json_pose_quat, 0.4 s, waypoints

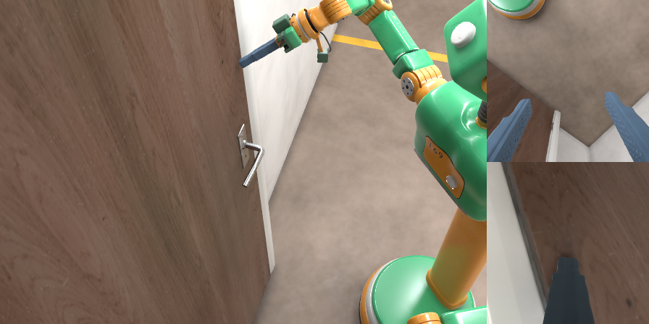R 417 -372 1290, 84 -25 -49, 47 79 40, 0. L 413 312 1069, 0 0 -100, 0 100 0, 80. Camera 722 488 2240, -16 -54 -83, -90 42 -9
{"right": {"position": [0.417, -0.372, 1.290], "rotation": [0.505, 0.322, 0.799, 0.048], "gripper": 0.000}, "left": {"position": [0.413, 0.312, 1.069], "rotation": [0.001, 0.000, -1.000, 0.001], "gripper": 0.080}}

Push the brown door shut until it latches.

{"right": {"position": [0.432, -0.386, 1.292], "rotation": [0.509, 0.321, 0.797, 0.047]}, "left": {"position": [0.410, 0.314, 1.070], "rotation": [0.000, 0.000, -1.000, 0.002]}}
